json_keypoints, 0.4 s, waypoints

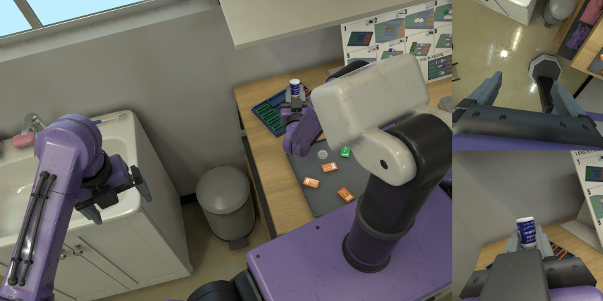R 656 -223 928, 89 -45 -3, -45 -89 0, 31. L 340 341 1205, 0 0 -100, 0 -100 0, 94. Base. Camera -71 197 1827, 56 -12 -82, -39 -91 -14
{"right": {"points": [548.6, -169.0, 931.5, 667.1, -200.5, 927.7, 644.3, -245.6, 927.7]}, "left": {"points": [339.6, 340.8, 1324.6, 339.6, 283.6, 1204.7, 339.6, 397.6, 1204.5]}, "base": [0.0, 0.0, 0.000]}

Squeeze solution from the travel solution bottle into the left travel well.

{"right": {"points": [548.4, -169.6, 931.9, 660.2, -214.2, 928.0, 650.7, -233.0, 927.8]}, "left": {"points": [340.7, 341.0, 1324.8, 341.0, 283.9, 1204.8, 340.0, 397.9, 1204.7]}}
